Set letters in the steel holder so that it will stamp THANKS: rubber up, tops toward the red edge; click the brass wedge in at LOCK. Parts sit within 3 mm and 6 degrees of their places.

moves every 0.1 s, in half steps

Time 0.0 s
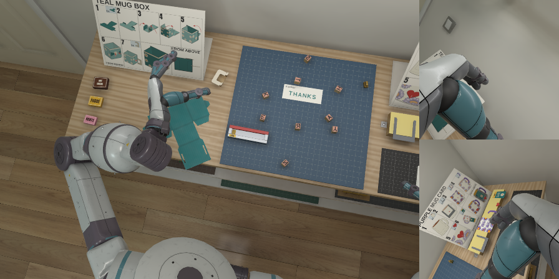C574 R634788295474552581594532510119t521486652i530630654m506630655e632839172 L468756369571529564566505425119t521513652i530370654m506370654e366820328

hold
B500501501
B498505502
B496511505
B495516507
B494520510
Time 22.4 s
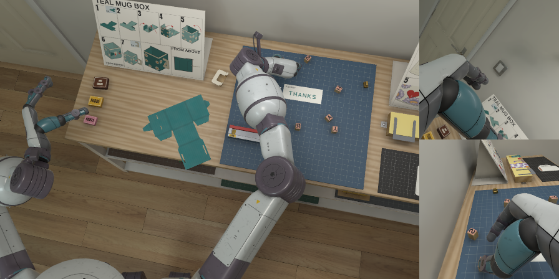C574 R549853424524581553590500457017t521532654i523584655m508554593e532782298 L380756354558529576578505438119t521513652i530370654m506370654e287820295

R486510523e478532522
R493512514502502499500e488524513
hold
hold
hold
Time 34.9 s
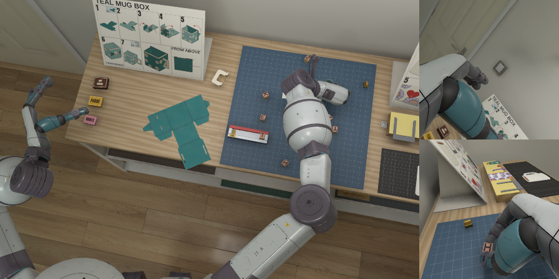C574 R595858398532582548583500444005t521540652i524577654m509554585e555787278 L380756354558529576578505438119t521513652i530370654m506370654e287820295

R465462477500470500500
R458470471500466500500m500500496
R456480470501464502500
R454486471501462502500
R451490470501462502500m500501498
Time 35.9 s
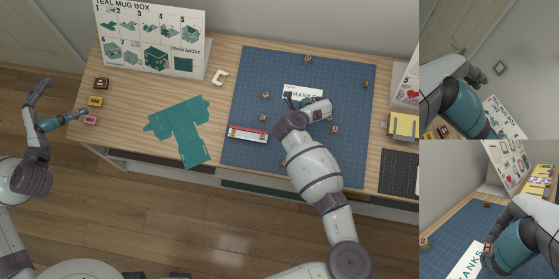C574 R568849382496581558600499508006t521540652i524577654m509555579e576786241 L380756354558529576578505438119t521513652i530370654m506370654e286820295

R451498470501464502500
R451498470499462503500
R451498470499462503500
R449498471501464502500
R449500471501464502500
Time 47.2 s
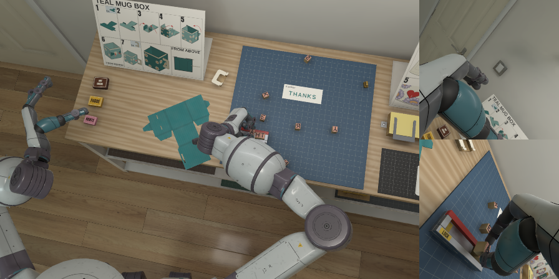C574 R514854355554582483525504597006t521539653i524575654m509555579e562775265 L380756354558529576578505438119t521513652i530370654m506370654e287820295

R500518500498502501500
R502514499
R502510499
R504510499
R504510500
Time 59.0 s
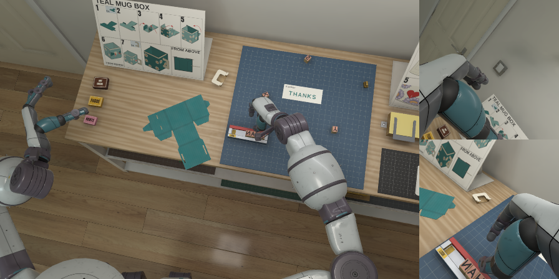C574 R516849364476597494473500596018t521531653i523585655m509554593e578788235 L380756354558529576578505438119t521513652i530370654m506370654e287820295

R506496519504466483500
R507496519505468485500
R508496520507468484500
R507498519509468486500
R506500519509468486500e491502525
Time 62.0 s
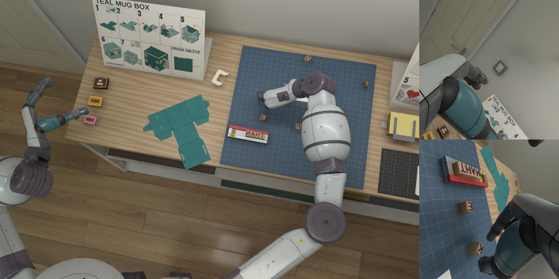C574 R530855392479583551407500462018t521531653i523585655m509554593e563798268 L380756354558529576578505438119t521513652i530370654m506370654e287820295

hold
R494508507
R489514511
R488520509
R493522505
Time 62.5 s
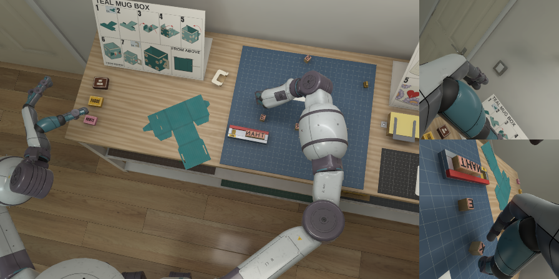C574 R528858394479583551407500463018t521531653i523585655m509554593e562799269 L380756354558529576578505438119t521513652i530370654m506370654e287820295

R498520501502498499500
R500516500t500501500i500499500
R500510500t500504500i500495500
R500506500t500508500i500492500
Rt500506500
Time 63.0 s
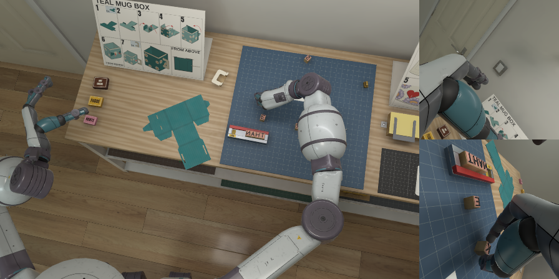C574 R528862394479583552408501462010t521536653i523580655m509554593e562800270 L380756354558529576578505438119t521513652i530370654m506370654e287820295

Ri500497499m500500499
Rt500499500i500499500m499500500
Rt500502499i500496499m500500499
Rt500508498i501491498m500500497
R500496500500502500500t501513496i502486496m500499496
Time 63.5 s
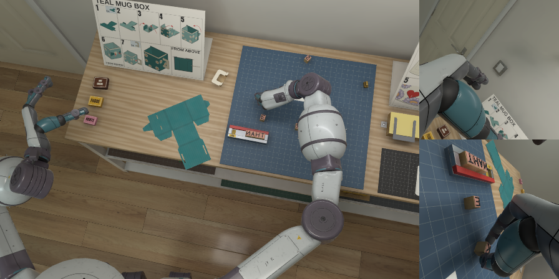C574 R528862394479583552408501462007t521538653i524576654m509554591e562800270 L380756354558529576578505438119t521513652i530370654m506370654e287820295

R499480498500506500500m500500496
R496462495500512500500m500500496
R490458487501522502500m500500496
R486464482501532502500m500500496
R482474477500536500500m500500496
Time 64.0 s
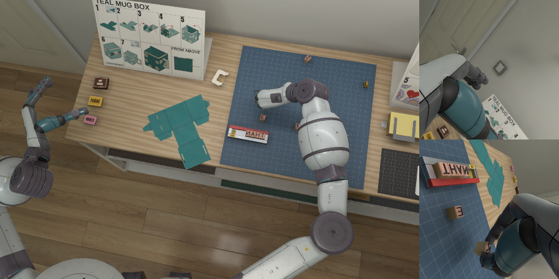C574 R526853391490583555402500481006t521539652i524576654m509554585e567796261 L380756354558529576578505438119t521513652i530370654m506370654e287820295

R482480477501538502500
R482486477501538502500m500500496
R482488477501536502500
R480490476500536500500
R481492475500538500500m500501498
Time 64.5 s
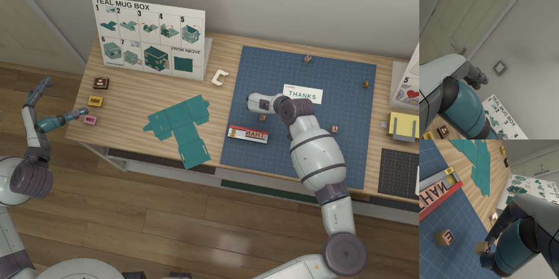C574 R522849385510583554402501517006t521539652i524576654m509554580e574792247 L380756354558529576578505438119t521513652i530370654m506370654e287820295

R480494478501538502500
R480494478501538502500
R480496478500536500500
R480496476500536500500e506494483
R480496478500538500500e506502487
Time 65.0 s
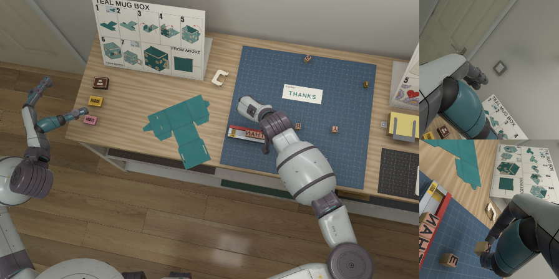C574 R518848378528583547414500551006t521539652i524576654m509555579e576789240 L380756354558529576578505438119t521513652i530370654m506370654e287820295

R480498478500538500500e502500495
R481498480500538500500e499496503
R481498480502538499500e498492505
R483498479502540499500e494492513
R484498481500540500500e490492523
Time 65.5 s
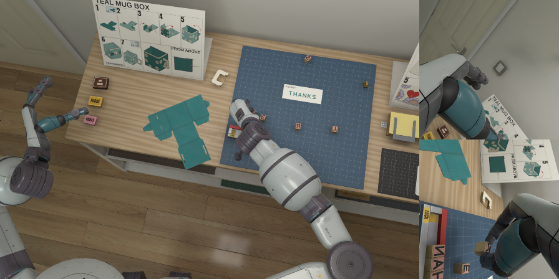C574 R514848372544583535438500578006t521539652i524576654m509555579e576788241 L380756354558529576578505438119t521513652i530370654m506370654e287820295

R484500481500538500500
R481500480500538500500
R481502480499538498500
R484502481499538498500
R484504481499538498500
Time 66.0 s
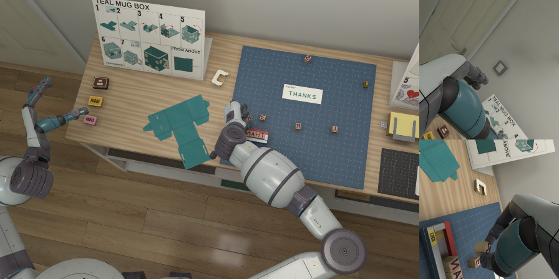C574 R510848365553583518469499595006t521539652i524576654m509555579e572785250 L380756354558529576578505438119t521513652i530370654m506370654e287820295

R484504481497538499500
R484504481497540499500e474490549
R484504481497540499500
R484508483497538499500
R487510484499538498500t502512497m500501500
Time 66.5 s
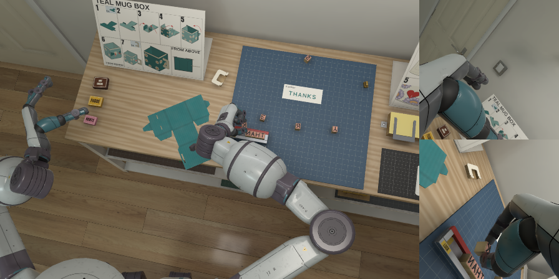C574 R506849359555583498505499600006t521539652i524576654m509555579e565781262 L380756354558529576578505438119t521513652i530370654m506370654e287820295

R490516485499536498500
R491518488497530499500
R493514494497518499500
hold
hold
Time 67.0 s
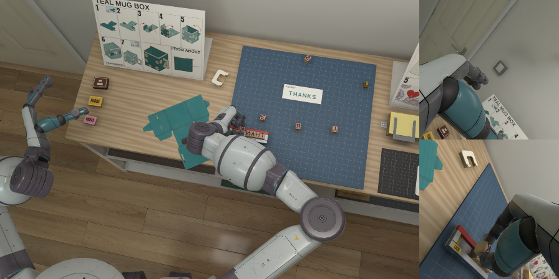C574 R504852357554583488523499597007t522539652i524576654m509556579e560780270 L380756354558529576578505438119t521513652i530370654m506370654e287820295

hold
R504510499498502501500
R506520498497502499500
R504522499
R502518499
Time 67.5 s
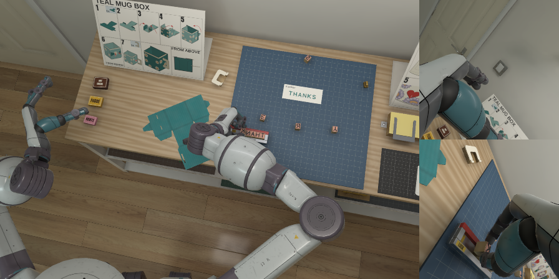C574 R505856357555582486524501597007t522539652i524576654m509556579e559781270 L380756354558529576578505438119t521513652i530370654m506370654e287820295

R500514500
R500510500
R502510499
R506510498
R504508499
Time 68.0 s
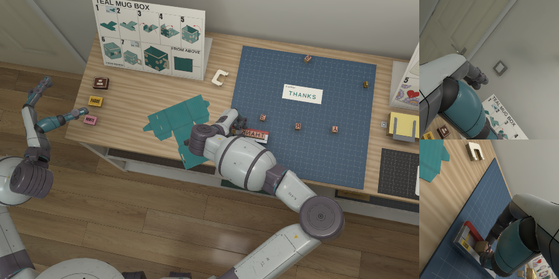C574 R506859356555582486524500597007t522539652i524576654m509556579e559782271 L380756354558529576578505438119t521513652i530370654m506370654e287820295

R502506499
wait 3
Rt501506499i501494499
Rt499500500i500499500
Rt500499500i500501500
hold
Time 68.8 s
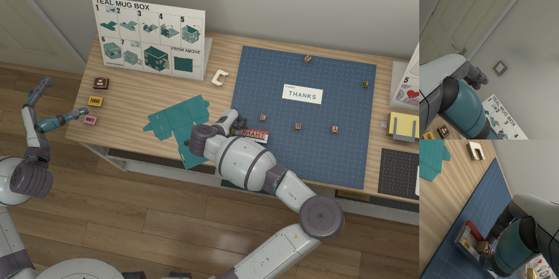C574 R506859356555583486524500597009t522537653i524577655m509556579e559782271 L380756354558529576578505438119t521513652i530370654m506370654e287820295

Rt500499500i500501500
Ri500501500
Rt500496500i499504500
hold
Ri499504500m500500502
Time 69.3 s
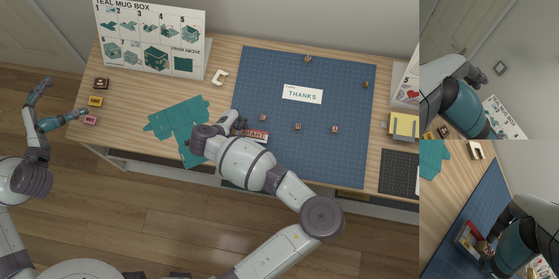C574 R506859356555582486524501597015t522533653i523581655m509556579e560782270 L380756354558529576578505438119t521513652i530370654m506370654e287820295

Rt500498500i500503500m500499507
Ri500503500m500500507
Rm500499508
R498496501m500501505e502504499
R498490501m500500503e502506499
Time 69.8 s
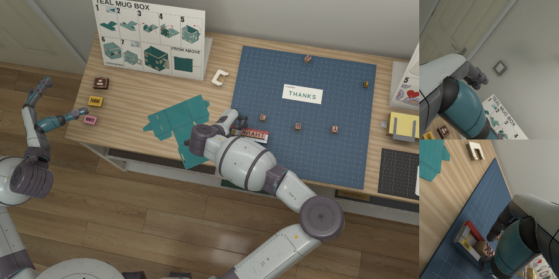C574 R506859356555583486524501597017t522532653i523585655m509555589e560783270 L380756354558529576578505438119t521513652i530370654m506370654e287820295

R503480503501502502500m500500503e504498494
R510468509500504506500
R524464523503506514500t500499500
R543466543507512523500m500500502
R562476557510516530500m500499502
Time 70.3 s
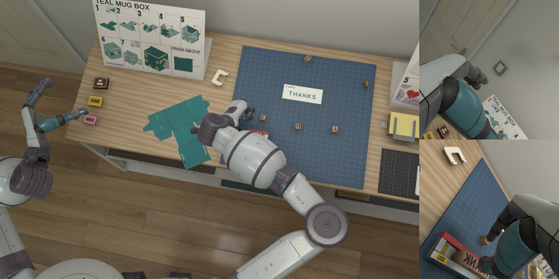C574 R512851363542589485531501595018t522532653i523585655m509555592e562782266 L380756354558529576578505438119t521513652i530370654m506370654e287820295

R570482567513516532500
R571488569513516532500
R571490571514516531500e514518481
R571492571517516532500e513522484
R573498570519516531500e511524489
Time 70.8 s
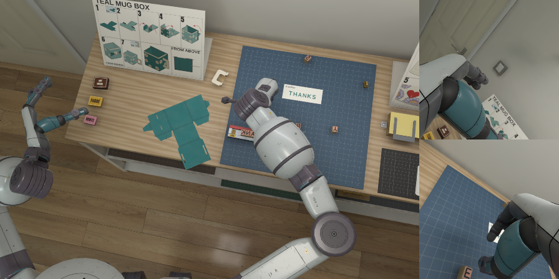C574 R530848383512599492545502589018t521531653i523585655m509554593e566785261 L380756354558529576578505438119t521513652i530370654m506370654e287820295

R574498572518518529500
R573502570520518529500
R571504571522516528500
R573504570522516528500
R571506569523516525500
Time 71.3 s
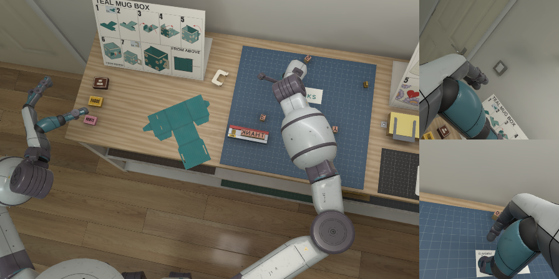C574 R548848403485598509558502581018t521531653i523585655m509554593e566789262 L380756354558529576578505438119t521513652i530370654m506370654e287820295

R571508569523518525500e492528518
R570510567525518525500
R569514565525518525500
R564516563527518524500
R558520559526516522500
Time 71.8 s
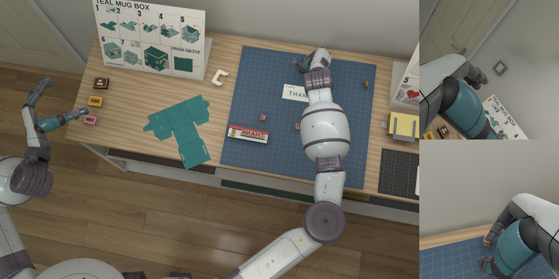C574 R565851422465588533570501571018t521531653i523585655m509554593e563796268 L380756354558529576578505438119t521513652i530370654m506370654e287820295

R546526546522514517500
R530532531515512511500
R515526516511508506500
R505512507
hold
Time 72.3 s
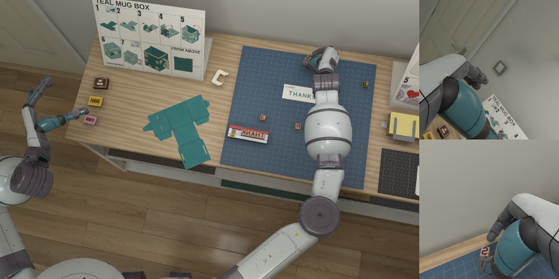C574 R571856429461581544575500567018t521531653i523585655m509554593e560802272 L380756354558529576578505438119t521513652i530370654m506370654e287820295

hold
hold
hold
R497508510
R497514519500498500500
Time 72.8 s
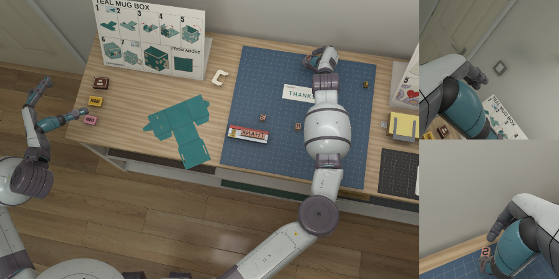C574 R571857430461581544575500567018t521531653i523585655m509554593e560802273 L380756354558529576578505438119t521513652i530370654m506370654e287820295

R496522517
R501524508e491502514
R501522504e493496509
R501516502i500499500e495496504
R499510498t500504500i500496500e500500500
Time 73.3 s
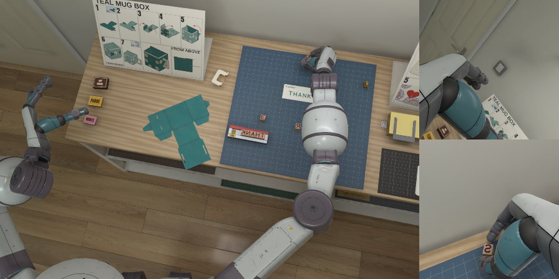C574 R570862432461581543574500567017t521531653i523584655m509554593e557803277 L380756354558529576578505438119t521513652i530370654m506370654e287820295

R500504500t500507500i501492500e500500500
Rt500510500e499498503
Rt500502500i500497499m500500499
Rt500498500i499500500m499500500
Rt500502499i500494499m500500499
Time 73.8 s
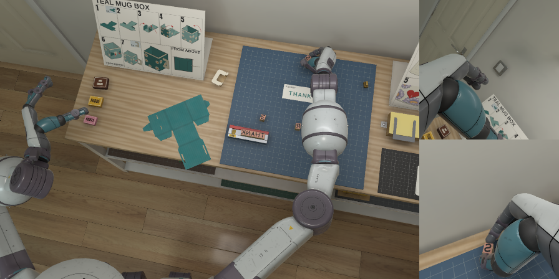C574 R570863432461581544574500567009t521536653i523578655m508554593e557803277 L380756354558529576578505438119t521513652i530370654m506370654e287820295

Rt501509498i502490498m500500496
R499498498t501513497i502487496
R497482497m500500496
R493466492500498500500t501512497i502488497m500500496
R476456473500492500500m500500496
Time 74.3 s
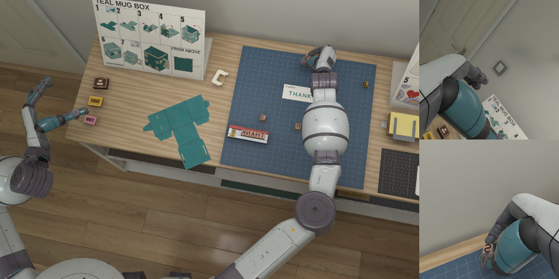C574 R569858430460581543573500568006t521538653i524575654m509554587e558801275 L380756354558529576578505438119t521513652i530370654m506370654e287820295

R457456452500488500500m500500496
R442464437500486500500m500500496
R435474429499484503500
R429484425499482503500t502513497m500500496
R427488426498482501500e536504429
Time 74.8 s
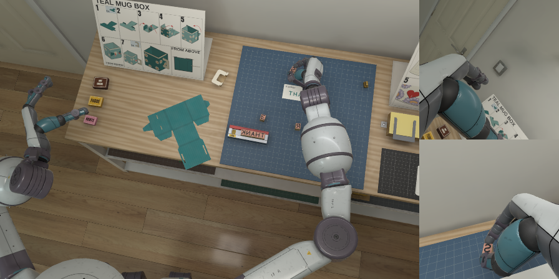C574 R552850412455581538564499577006t521538653i524575655m509554581e569795257 L380756354558529576578505438119t521513652i530370654m506370654e287820295

R428492423498482501500
R428494423499482503500i501488496m500501498
R426494424499484503500
R426498424499484503500
R426498424499482503500
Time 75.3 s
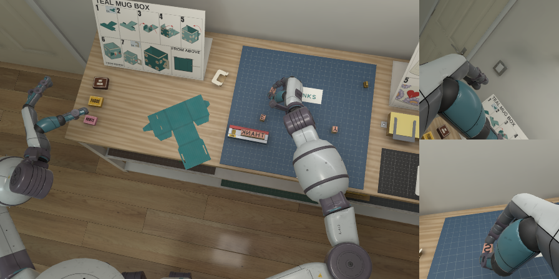C574 R533848391450581531552499585006t521538653i524575655m509555578e577796240 L380756354558529576578505438119t521513652i530370654m506370654e287820295

R426500424498482501500
R428502423498482501500
R428504423497482503500
R429506425497482503500
R430506427498484501500
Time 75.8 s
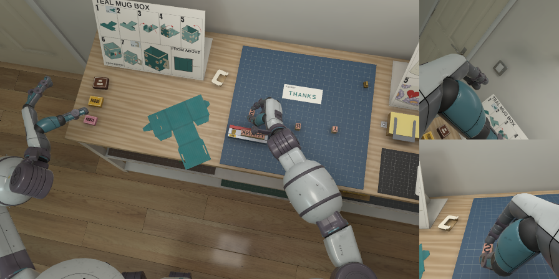C574 R513849369446581523539500592006t521538653i524575655m509555578e581798228 L380756354558529576578505438119t521513652i530370654m506370654e287820295

R437508435498484501500
R446510446498486501500
R460516460498488501500
R474520472499492503500
R488514486499496503500
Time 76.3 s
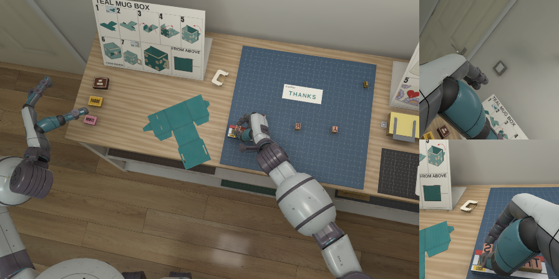C574 R502853357444581518530500595006t522538653i524575655m509555578e582800221 L380756354558529576578505438119t521513652i530370654m506370654e287820295

hold
R498500501500498500500
hold
hold
R503508501
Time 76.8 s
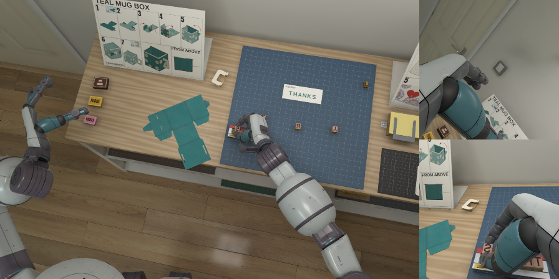C574 R502853357444581517529500596006t522538653i524575655m509555578e582800221 L380756354558529576578505438119t521513652i530370654m506370654e287820295

R503518501497498499500
R502522499
R502520499
R502514499
R502510499
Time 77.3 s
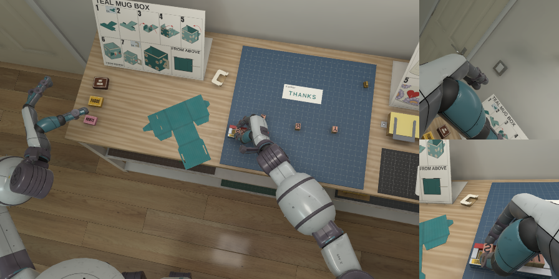C574 R502858357444581516528501596006t522538653i524575655m509555578e582800222 L380756354558529576578505438119t521513652i530370654m506370654e287820295

R504510500
R504508500
R502508499
R502508499
hold
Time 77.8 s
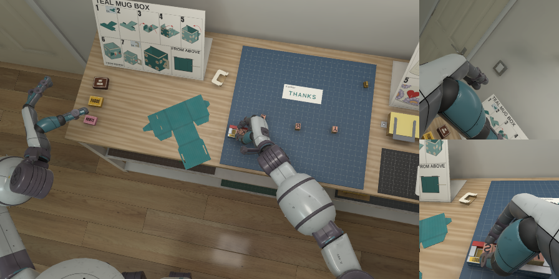C574 R503860357444581516528501596007t522538653i524575655m509555578e582800222 L380756354558529576578505438119t521513652i530370654m506370654e287820295

hold
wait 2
Rt501509497i501491497
Rt500503499i500497499
Rt500499500i500501500
hold
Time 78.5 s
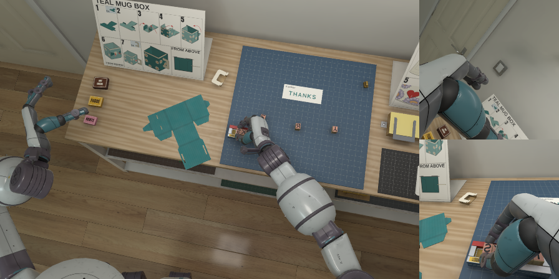C574 R503860357444581516528501596008t522538653i524577655m509555578e582800222 L380756354558529576578505438119t521513652i530370654m506370654e287820295

Rt500499500
Rt500499500i500500499
Rt500496500i500502500
Rt499492500i499508500m500499503
Rt499492500i499508500m500499505
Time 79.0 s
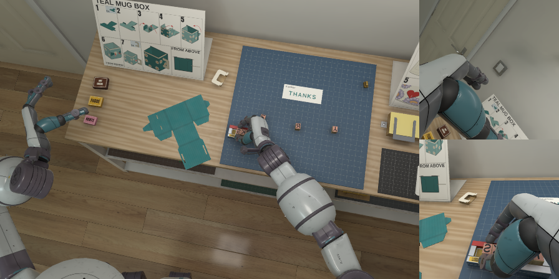C574 R503860357444581516528501596013t522534653i523580655m509555579e582800222 L380756354558529576578505438119t521513652i530370654m506370654e287820295

Rt499497500m500501509
Rt500501500i500502500m500500508
R500492500m500500508
R500484500i500499500m500500503
R506474504499500496500m500500503
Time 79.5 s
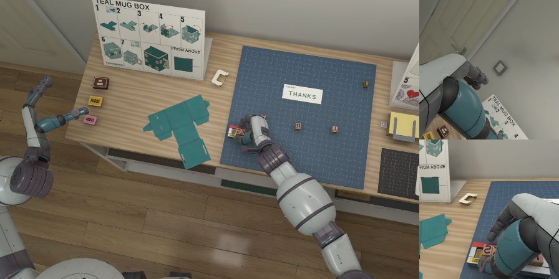C574 R503858357444581516528501596018t522531653i523586655m509555590e582800222 L380756354558529576578505438119t521513652i530370654m506370654e287820295

R518466508499498492500m500500502
R542466520496496484500
R565472528493496477500e496494517 Le502500499
R581478536493494473500m500500501
R591486539493494471500
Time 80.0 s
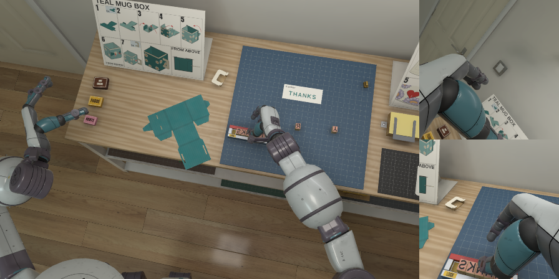C574 R517851363458590510525501597018t522531653i523585654m509554592e581798225 L380756354558529576578505438119t521513652i530370654m506370654e287820295

R594486540493494471500
R595490538493494471500
R595494538493494473500
R595496539495494472500
R594496540494494470500e491492536
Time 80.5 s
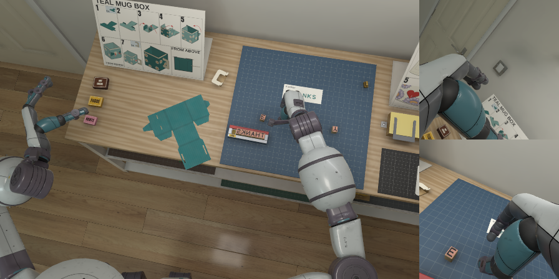C574 R544849373482598503519501598018t522531653i523585654m509554593e579794234 L380756354558529576578505438119t521513652i530370654m506370654e287820295

R594498540494496470500e489494537
R595502539496496469500e489492537
R594498540496494469500e487490538
R595502538496494469500
R593504538497494471500
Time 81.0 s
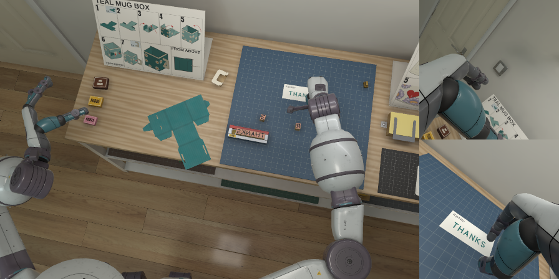C574 R571849384508600498513501599018t522531653i523585654m509554593e575792245 L380756354558529576578505438119t521513652i530370654m506370654e287820295

R593504538499494470500
R595506538498494468500
R595508539498494468500
R594508540498494468500e477506546 Le500502500
R593512538500494468500
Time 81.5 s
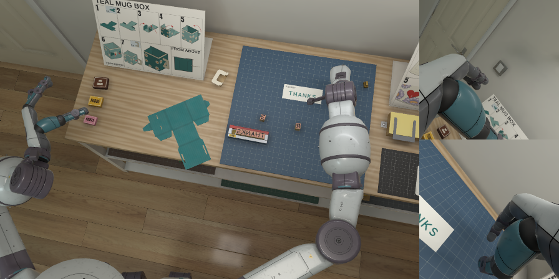C574 R598850395535594496508501600018t522531653i523585654m509554593e569791257 L380756354558529576578505438119t521513652i530370654m506370654e287820296

R590514535500494468500
R582514532501496470500
R567518527500496474500
R547524520500496478500
R529526512500496485500
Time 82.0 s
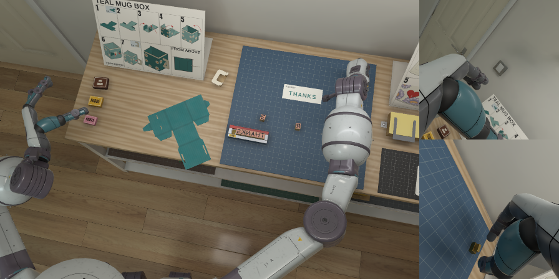C574 R619854403555583497504501600018t522531653i523585654m509554593e563793268 L380756354558529576578505438119t521513652i530370654m506370654e287820296

R514518507
R505506502
R500502500501500497500
hold
hold
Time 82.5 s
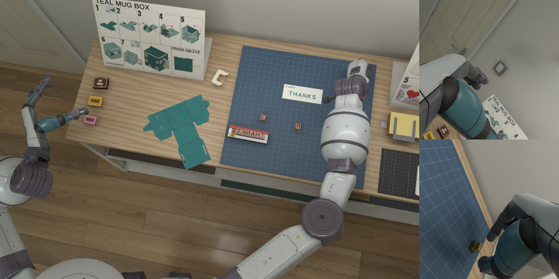C574 R621856404559581498503500600018t522531653i523585654m509554593e562794269 L380756354558529576578505438119t521513652i530370654m506370654e287820296

R505506507
R509512512
R508520510
R505522507
R501522502
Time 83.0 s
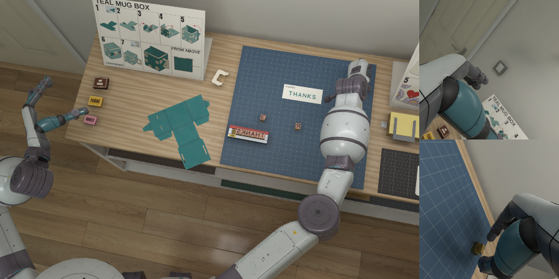C574 R622860406559581498503500600018t522531653i523585654m509554593e560796273 L380756354558529576578505438119t521513652i530370654m506370654e287820296

R500518500
Rt499504500i500496500
R500504500t500507500i501493500
Rt500510500i501490500
Rt500502500i500498500m500500499
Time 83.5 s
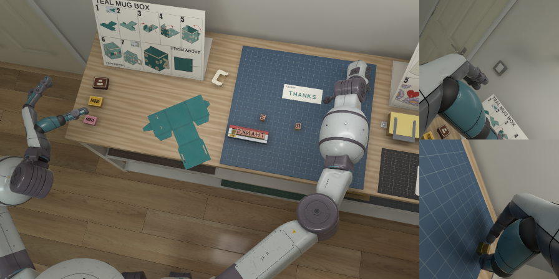C574 R622863406559581498503500600008t522538653i524579655m509554593e560798273 L380756354558529576578505438119t521513652i530370654m506370654e287820296

Rt500498500m499500500
Rt499500500i500499500
Rt500503500i501496500
R500496500
R497482499
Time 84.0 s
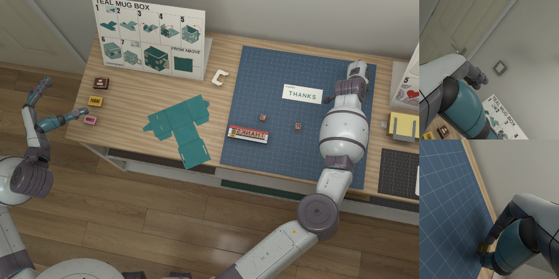C574 R622863406559581498503500600005t521539653i524576655m508554593e560797273 L380756354558529576578505438119t521513652i530370654m506370654e287820296

R488466496t501507498i501494498m501500498
R462460487t501512496i501489496m501499496e522482470
R437462478500504500500t501513496i501488496
R417468471m500500496
R405476467500504500500m500500496
